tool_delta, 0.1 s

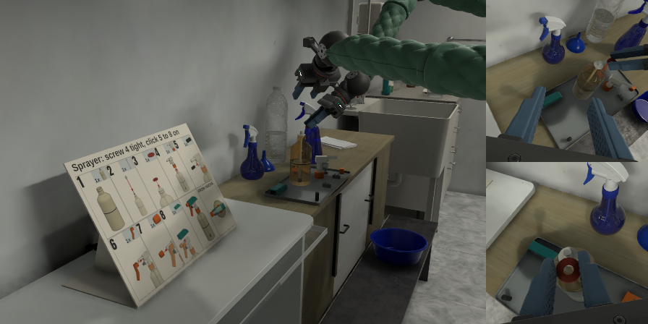R 226 321 1582, -75 64 -15, -19 0 98, 24. L 178 192 1372, -25 64 72, 94 0 33, 46. Base. Camera 535, 0 28 96, 100 0 0

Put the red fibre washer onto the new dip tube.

R509499516500500500476 L500500500 B500500500
